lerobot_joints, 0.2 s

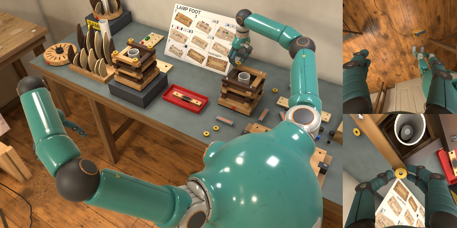R joints 103 72 -90 61 106 -90 -73, 558 -437 186, -1 -1 -100, 13 99 -1, 29, tips 0 -24 146, 12 23 146, -12 23 147. L joints -6 137 19 77 135 -95 93, 401 457 358, 0 -1 -100, 0 -100 1, 126, tips 0 75 145, 12 -74 147, -12 -74 147. Torso joints 471. Base. Camera -316 449 1112, 60 -34 -73, -53 -84 -5
{"right_j1.pos": 103.1, "right_j2.pos": 72.4, "right_j3.pos": -89.7, "right_j4.pos": 61.4, "right_j5.pos": 106.5, "right_j6.pos": -90.3, "right_j7.pos": -72.7, "right_grip.pos": 23, "right_thumb_x.pos": 0.0, "right_thumb_y.pos": -23.8, "right_thumb_z.pos": 145.7, "right_index_x.pos": 11.5, "right_index_y.pos": 22.6, "right_index_z.pos": 146.2, "right_middle_x.pos": -11.5, "right_middle_y.pos": 22.8, "right_middle_z.pos": 146.7, "left_j1.pos": -6.1, "left_j2.pos": 137.3, "left_j3.pos": 19.2, "left_j4.pos": 77.4, "left_j5.pos": 135.5, "left_j6.pos": -95.0, "left_j7.pos": 93.5, "left_grip.pos": 100, "left_thumb_x.pos": 0.0, "left_thumb_y.pos": 75.1, "left_thumb_z.pos": 145.4, "left_index_x.pos": 11.5, "left_index_y.pos": -74.1, "left_index_z.pos": 146.5, "left_middle_x.pos": -11.5, "left_middle_y.pos": -74.1, "left_middle_z.pos": 146.5, "t1.pos": 471.3, "forward.pos": 0.0, "left.pos": 0.0, "turn_left.pos": 0.0}

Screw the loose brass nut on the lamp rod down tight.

{"right_j1.pos": 101.3, "right_j2.pos": 72.6, "right_j3.pos": -86.2, "right_j4.pos": 61.6, "right_j5.pos": 104.9, "right_j6.pos": -91.1, "right_j7.pos": -100.3, "right_grip.pos": 23, "right_thumb_x.pos": 0.0, "right_thumb_y.pos": -23.9, "right_thumb_z.pos": 145.6, "right_index_x.pos": 11.5, "right_index_y.pos": 21.8, "right_index_z.pos": 146.1, "right_middle_x.pos": -11.5, "right_middle_y.pos": 22.5, "right_middle_z.pos": 146.7, "left_j1.pos": -5.9, "left_j2.pos": 137.3, "left_j3.pos": 19.2, "left_j4.pos": 77.5, "left_j5.pos": 135.4, "left_j6.pos": -95.1, "left_j7.pos": 93.6, "left_grip.pos": 100, "left_thumb_x.pos": 0.0, "left_thumb_y.pos": 75.1, "left_thumb_z.pos": 145.4, "left_index_x.pos": 11.5, "left_index_y.pos": -74.1, "left_index_z.pos": 146.5, "left_middle_x.pos": -11.5, "left_middle_y.pos": -74.1, "left_middle_z.pos": 146.5, "t1.pos": 471.3, "forward.pos": -0.1, "left.pos": 0.1, "turn_left.pos": 0.0}
